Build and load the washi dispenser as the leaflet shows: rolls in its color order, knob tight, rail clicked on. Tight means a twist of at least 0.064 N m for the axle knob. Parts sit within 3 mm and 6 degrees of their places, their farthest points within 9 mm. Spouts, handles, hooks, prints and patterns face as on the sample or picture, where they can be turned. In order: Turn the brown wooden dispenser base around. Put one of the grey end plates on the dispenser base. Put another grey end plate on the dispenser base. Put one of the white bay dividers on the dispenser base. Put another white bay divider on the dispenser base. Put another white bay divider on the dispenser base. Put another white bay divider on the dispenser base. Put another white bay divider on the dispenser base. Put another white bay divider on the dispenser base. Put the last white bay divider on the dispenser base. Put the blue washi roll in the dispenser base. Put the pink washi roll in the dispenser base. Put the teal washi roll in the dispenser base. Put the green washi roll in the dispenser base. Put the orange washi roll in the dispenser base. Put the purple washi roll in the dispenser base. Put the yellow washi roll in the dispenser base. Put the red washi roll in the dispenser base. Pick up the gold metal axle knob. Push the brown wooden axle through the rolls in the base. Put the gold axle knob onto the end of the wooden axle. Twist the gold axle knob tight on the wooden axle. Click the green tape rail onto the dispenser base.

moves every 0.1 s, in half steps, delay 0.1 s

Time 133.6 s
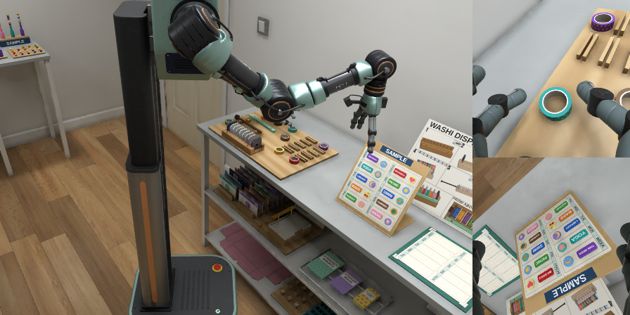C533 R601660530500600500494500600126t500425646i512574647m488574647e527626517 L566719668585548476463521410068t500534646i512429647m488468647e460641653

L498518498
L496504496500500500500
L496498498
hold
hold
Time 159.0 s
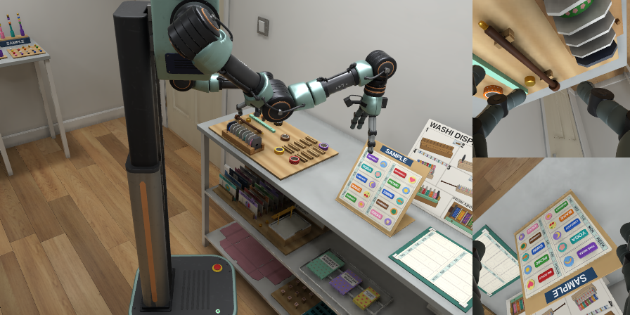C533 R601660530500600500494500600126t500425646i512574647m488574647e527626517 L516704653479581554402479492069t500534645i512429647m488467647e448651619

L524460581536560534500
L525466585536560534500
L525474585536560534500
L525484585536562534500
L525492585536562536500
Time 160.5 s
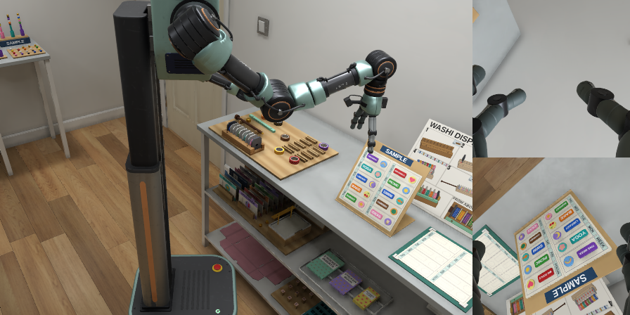C533 R601660530500600500494500600126t500425646i512574647m488574647e527626517 L532694702537527589471412539069t500534645i512429647m488467647e440641644

hold
B502497502
B507488506
B515476512
B523464519
B529456524
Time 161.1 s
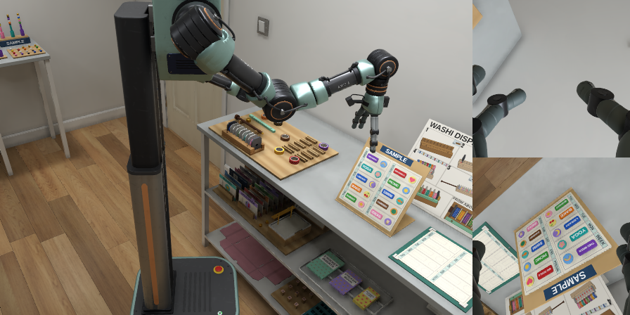C533 R604659530500600499493501600126t500425646i512574647m488574647e531626513 L531695700535528589470413539069t500534645i512429647m488467647e442641639

B532451526
B532451526
B531453526
B527459523
B522467518
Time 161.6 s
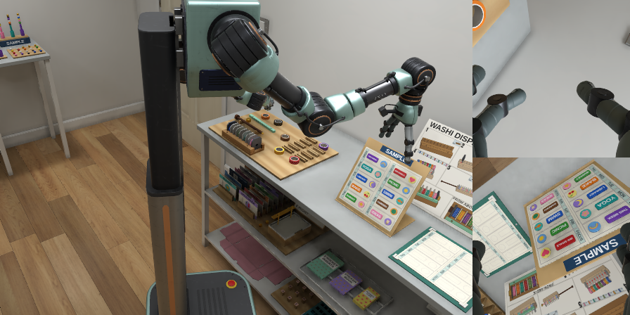C533 R626660518500600500483500599126t500425646i512574647m488574647e553626497 L537694681526527593467412535069t500534645i512429647m488467647e452641614

B515477513
B507489506
hold
hold
hold
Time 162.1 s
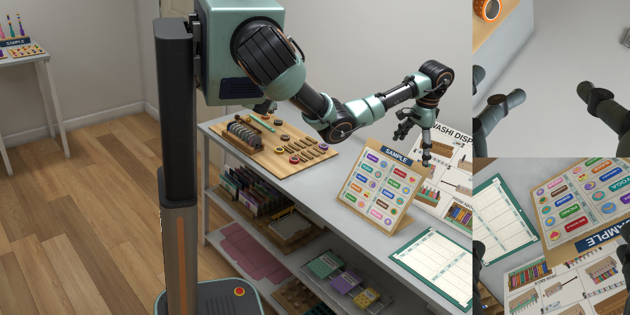C533 R634660515500600500479500598126t500425646i512574647m488574647e562627491 L539694674522527594465412534069t500534645i512429647m488467647e457641604

hold
hold
hold
hold
hold
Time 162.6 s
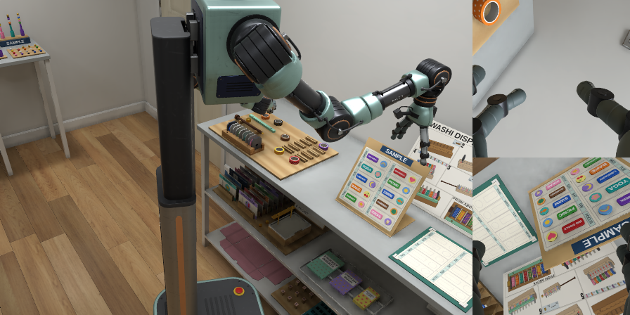C533 R634660515500600500479500598126t500425646i512574647m488574647e562626491 L539694675522527594465412534069t500534645i512429647m488467647e457641604

hold
L496502502505506510500
L498506506511514523500
L497514510520524539500
L495522514527530551500
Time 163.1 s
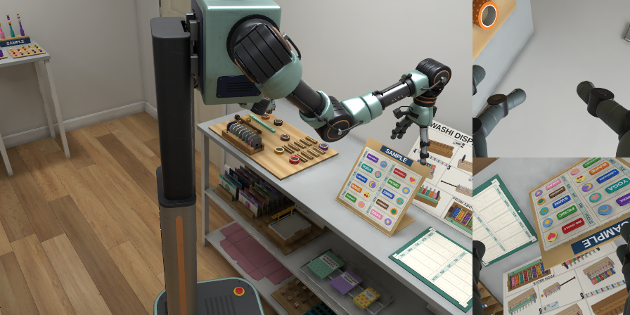C533 R633660516500600500479500598126t500425646i512574647m488574647e562626491 L538695676525526593474409532069t500534645i512429647m488467647e457641604

L493526518529534556500
L493526520529536558500
L493526520531536560500
L493526518531536560500
L495526520531538562500
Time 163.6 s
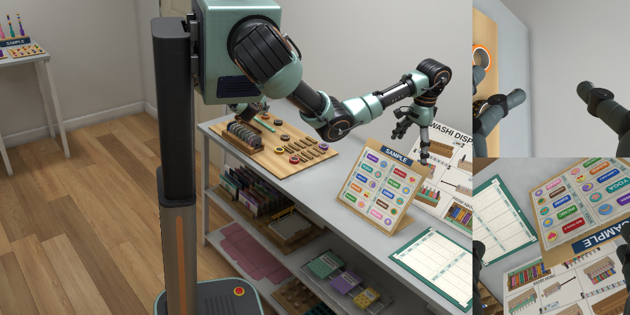C533 R633660516500600500479500598126t500425646i512574647m488574647e562626491 L538702681542519589531405505069t500534645i512429647m488467647e457640606

L495526520529538562500
L495524520529536562500
L493524520531536560500
L493524520531536560500
L495524520531536560500
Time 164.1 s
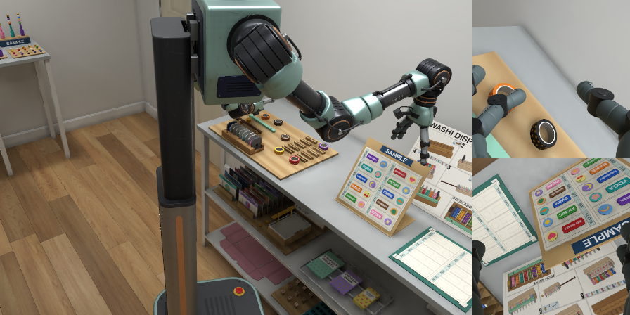C533 R633660516500600500479500598126t500425646i512574647m488574647e562626491 L537710687559525577573442463069t500534645i512429647m488467647e457637612

L497524520529536560500
L495524520529536560500
L495522520529536558500
L497522516527532555500
L499524510518522537500
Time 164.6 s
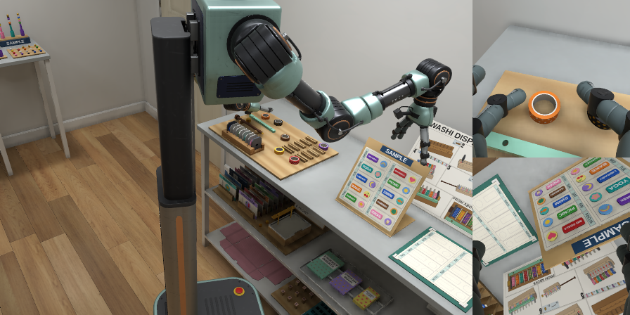C533 R633660516500600500479500598126t500425646i512574647m488574647e562626491 L536718693564541565571501429069t500534645i512429647m488467647e460635618

L498526506509512520500
L498516500504504508500
L498502498
hold
hold
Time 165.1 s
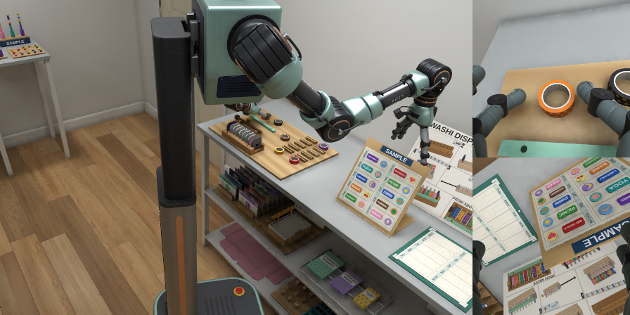C533 R634660516500600500479500598126t500425646i512574647m488574647e562626491 L536723695563547562560521423069t500534645i512429647m488467647e465636618

hold
hold
L502496496
hold
hold
hold
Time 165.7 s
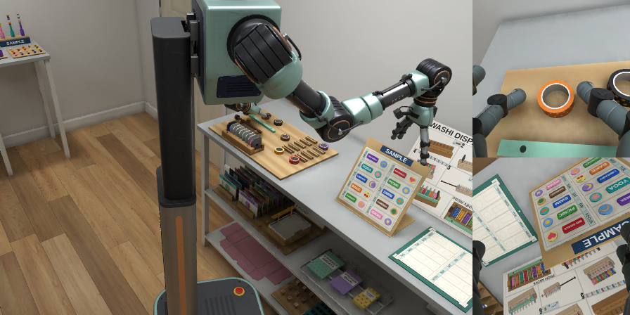C533 R633660516500600500479500598126t500425646i512574647m488574647e562626491 L536723695563547562561520423069t500534645i512429647m488467647e465636618

L500506496
L502516496
L500520496
L500518498
L500512498500500502500
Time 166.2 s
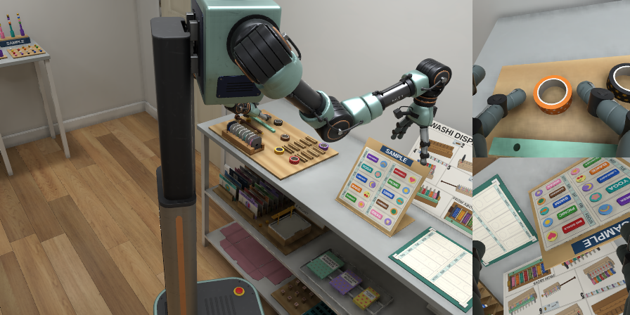C533 R633660516500600500479500598126t500425646i512574647m488574647e562626491 L537727694563547562560520423069t500534645i512429647m488467647e468638617

L498506496
hold
hold
hold
Lm500507500
Lt500497500m500504501
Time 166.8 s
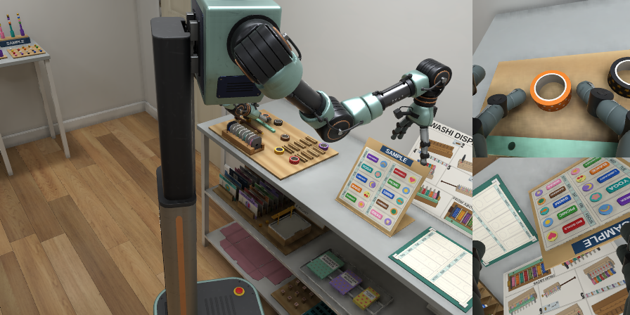C533 R633660516500600500479500598126t500425646i512574647m488574647e562626491 L537728694563547562560521423068t500533645i512429647m488467647e471639616

Lt500495502m500504502
Lm500504502
hold
Lm500506500
Lt500498500m500506500
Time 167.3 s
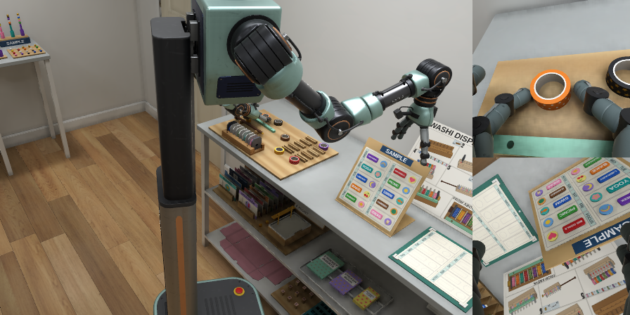C533 R633660515500600500479500598126t500425646i512574647m488574647e562626491 L537728694563547562560520423062t500531647i512429647m488473649e471639616

Lm500507500
Lm500507500
Lm500507499
hold
hold
L498478502500500500500
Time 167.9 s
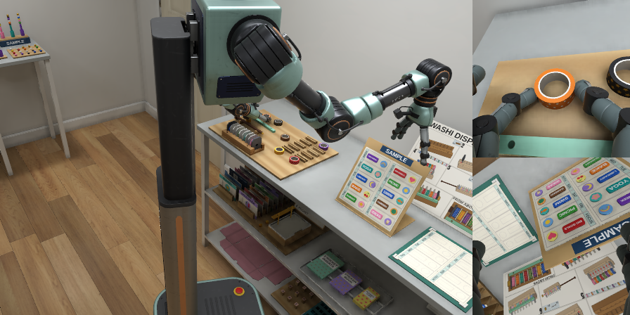C533 R633660516500600500479500598126t500425646i512574647m488574647e562626491 L537728694563547562560520423060t500531647i512429647m488479649e471639616

L498454500500498498500
L498434492495494488500t500497500
L495428484491492480500t500496501
L493422480486488473500
L492434470480480457500t500495501
